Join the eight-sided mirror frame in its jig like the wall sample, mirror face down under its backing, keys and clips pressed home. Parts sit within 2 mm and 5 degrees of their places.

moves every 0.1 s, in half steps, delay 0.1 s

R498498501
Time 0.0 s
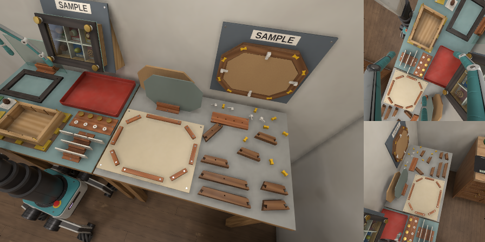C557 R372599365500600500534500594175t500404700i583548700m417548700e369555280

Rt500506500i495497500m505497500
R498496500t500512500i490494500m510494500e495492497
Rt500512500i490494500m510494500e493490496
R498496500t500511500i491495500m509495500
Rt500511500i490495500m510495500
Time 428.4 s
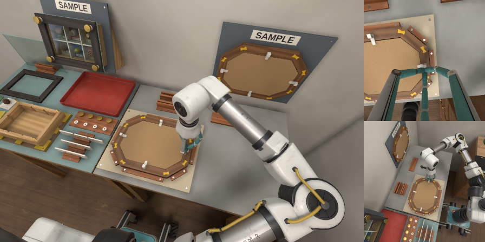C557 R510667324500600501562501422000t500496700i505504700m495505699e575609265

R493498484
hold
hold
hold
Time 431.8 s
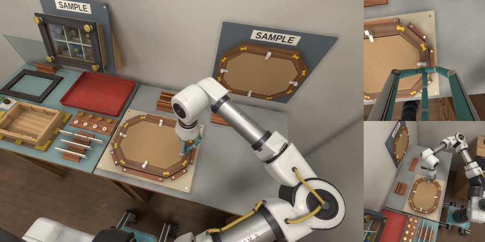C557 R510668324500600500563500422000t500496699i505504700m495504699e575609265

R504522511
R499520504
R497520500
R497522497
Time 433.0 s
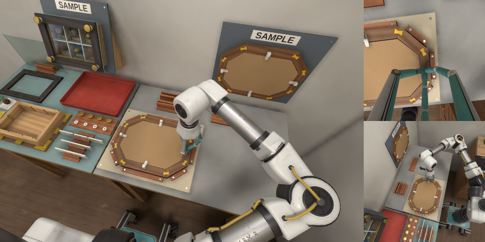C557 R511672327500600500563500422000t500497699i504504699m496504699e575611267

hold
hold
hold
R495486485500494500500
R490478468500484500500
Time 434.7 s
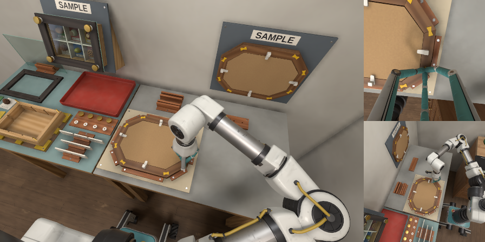C557 R508676313500600501579500439000t500497699i506505699m495505699e578613260

R498506499t500511496i486490495m513490495
R498488499t500514495i482488493m517488493
R498484499
hold
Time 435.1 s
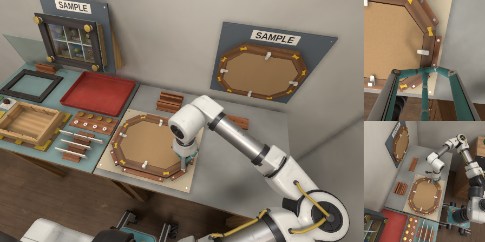C557 R508676313500600500579500439000t500497699i505504699m496504699e578614260

Ri483489492
hold
hold
hold
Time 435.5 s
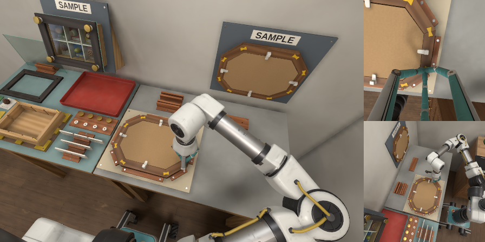C557 R508674313500600500579500439000t500497699i505504699m496504699e578613260

R488488492500496500500
R475478484500490500500t500511496i487491494m512491494
R451476468500480500500t500504499i496496498m504496498e490482515
R430482453500470500500i496497499e484478525
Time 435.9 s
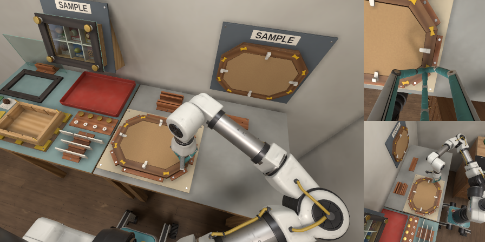C557 R506672312500600500581500442000t500497699i505504699m496504699e577612261

R418492446500464500500i496497498m504497498e477476536
R418500446500464500500i495497498
R435510455500472500500
R457518471500482500500t500504498
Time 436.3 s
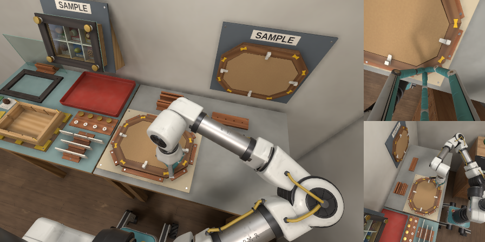C557 R494671304501600501591500457000t500496700i505504699m495505699e574608267

R475520484
R487518491
R494520495
R497520497
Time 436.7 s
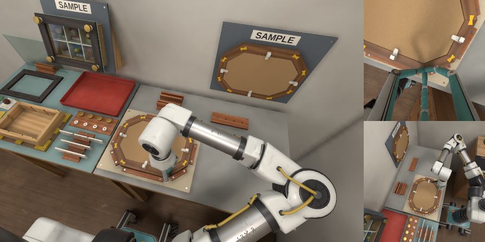C557 R490674302501600501593500462000t500496699i505504699m495504699e572608270

R498524499
R498528499t500506498i493495497m507495497
R498528499t500511496i487491494m514491494
R500524500t500514495i483489493m517489493
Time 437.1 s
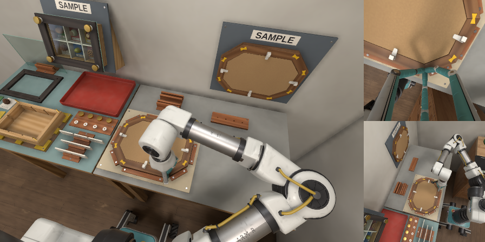C557 R490676301500600501593500462000t500497698i505505698m495505698e572609271

R500508500
R500490500t500514496m516488494
R500488500i483488493
R498488499
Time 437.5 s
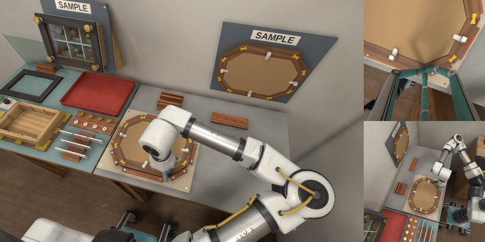C557 R490676302500600501593500463000t500497699i504504699m496504699e572609271

Rm517489492
hold
hold
Rt500514494
R496494499
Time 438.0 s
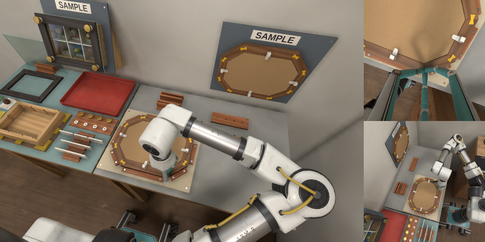C557 R490675302500600501593500463000t500497699i504504699m496504699e572609271

R485484503
R469472508t500511496i487491495m512491495e483480520
R438462518t500504498i496496498m504496498e460466550
R410458526m504497498e436454575
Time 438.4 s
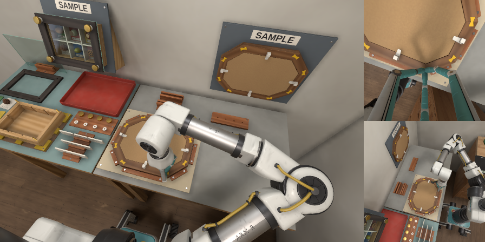C557 R488672302500600501593500463000t500497699i505504699m495504699e571607272

R393470530t500504498i496497498e422454586
R396488530
R418504522499500502500
R444516513
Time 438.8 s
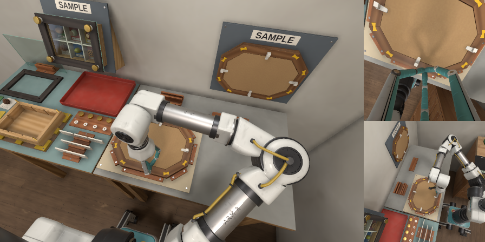C557 R472668307501600500593499463000t500496699i505505699m495505699e559599286

R469520508
R485520503
R493514499t500504499
R497510497500498500500m504497498
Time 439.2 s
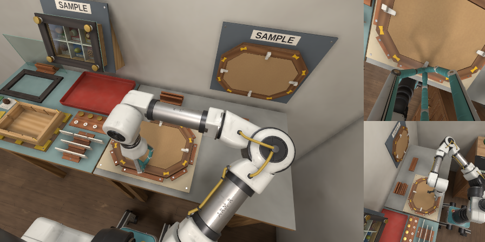C557 R467671309500600500593500463000t500496699i505505699m495505699e554599291

R498506499500486500500
R498502499500476500500
R498500499500478500500
Rt500509496i489493495m510493495
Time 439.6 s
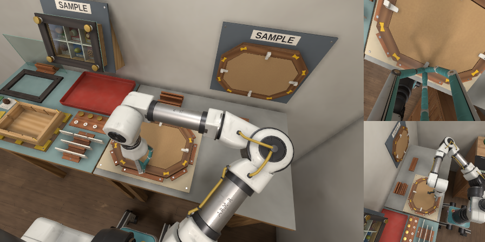C557 R467672309500600500595500470000t500496699i505505699m495505699e554601292

R497494497t500514494i483489492m517489492
R498484493500500500500t500514494
R501470472501512498500
R505462451501522498500t500514494i483489492m517489492e515472470
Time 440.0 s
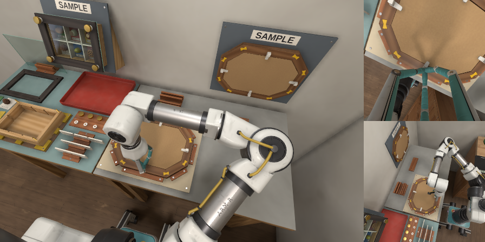C557 R467671308500600500596500473000t500497699i504504699m496504699e554601292

R505468451501522498500e513476472
Re514486480
Rt500514495
hold
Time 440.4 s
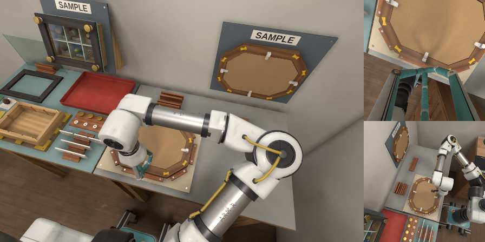C557 R468667302500600501593500463000t500497699i504504699m496504699e555597289

Rt500507498i492494497m507494497
Rt500504499i496496499m504497499
hold
Ri495497498
R496498502
R495502515
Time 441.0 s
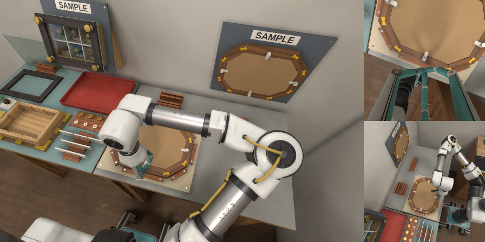C557 R468667302500600500593500463000t500496700i505505700m495505699e555597288

R492506530t500504498
R493516539
R493524536
R495526525
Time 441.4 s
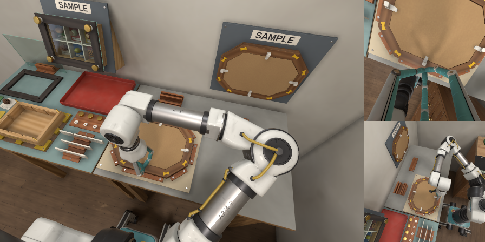C557 R468668306500600500593499463000t500496699i505505700m495505699e554598290

R495522512
R497520503
R497520500
R497524497
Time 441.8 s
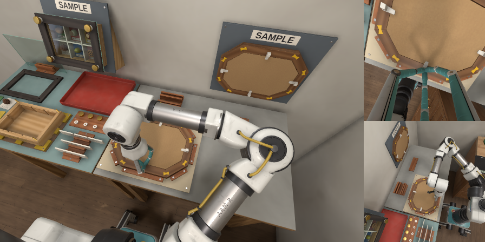C557 R467672309500600500593500463000t500496699i505505699m495505699e554600292

R497530497t500507498i493495497m507495497
R498530499499500502500t500512496i486491494m514491494
R498524499t500514495i483489493m517489493
R498508499t500514495i483488493e508502494
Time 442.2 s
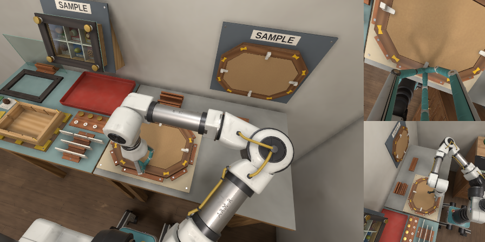C557 R467673309500600501593500463000t500497698i505505698m495505698e554601292

R498492499m517488493e502494494
R498488499
hold
hold
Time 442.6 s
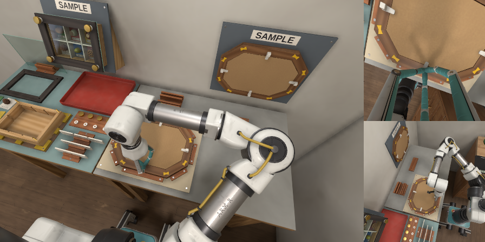C557 R467672309500600500593500463000t500497699i504504699m496504699e554600292

R498492496
hold
hold
R505488494m516489493
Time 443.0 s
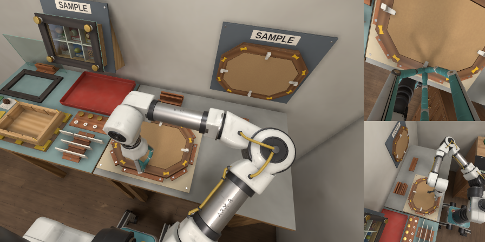C557 R467671309500600500593500463000t500497699i504504699m496504699e554600291

R517474486t500506497i491493495m509493495
R539448473t500491500i505501499m495501499
R559424461t500480501i515508501m485508501
R573404454t500481501i515509501m484509501
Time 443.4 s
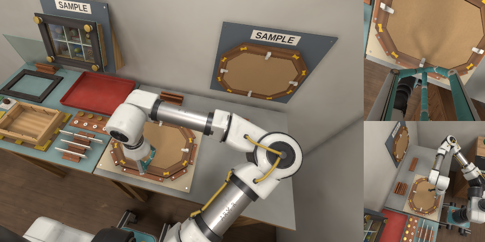C557 R471667306500600500593500463002t500493698i506504698m494504698e556599288

R576396451t500488500i511507501m489507501e555484408
R563404457t500497500i504502500m496502500
R546422468
R524450481
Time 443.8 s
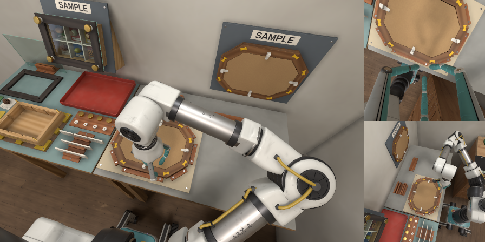C557 R483651299499600500593501463034t500476699i520512699m480512699e565596275

hold
hold
hold
hold
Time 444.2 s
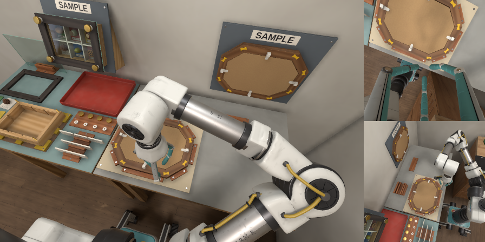C557 R485647298499600500593500463034t500476700i520512699m480512699e567595271

hold
hold
hold
hold
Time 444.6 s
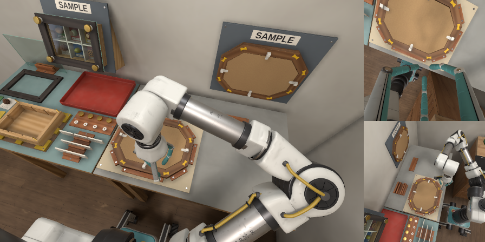C557 R485647298500600500593500463034t500476700i520512699m480512699e567595271

hold
hold
hold
hold
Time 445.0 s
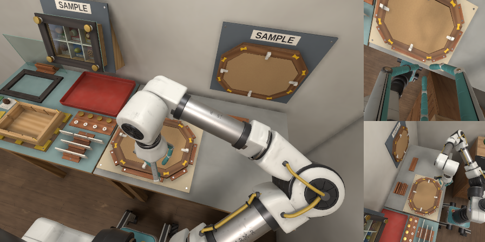C557 R485647298500600500593500463034t500476700i520512699m480512699e567595271

done
